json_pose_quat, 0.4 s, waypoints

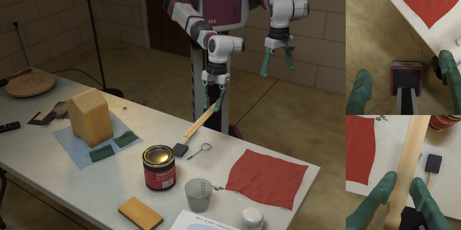R 652 -187 221, 20 -18 -96, -67 -74 0, 22. L 602 61 301, 9 0 -100, 30 -95 3, 100. Camera 1702 -458 908, -83 10 -55, 16 98 -6
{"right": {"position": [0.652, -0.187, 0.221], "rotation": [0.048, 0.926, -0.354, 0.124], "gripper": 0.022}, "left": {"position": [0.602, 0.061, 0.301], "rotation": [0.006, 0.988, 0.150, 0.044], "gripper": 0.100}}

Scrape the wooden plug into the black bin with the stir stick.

{"right": {"position": [0.649, -0.198, 0.220], "rotation": [0.046, 0.934, -0.329, 0.129], "gripper": 0.016}}
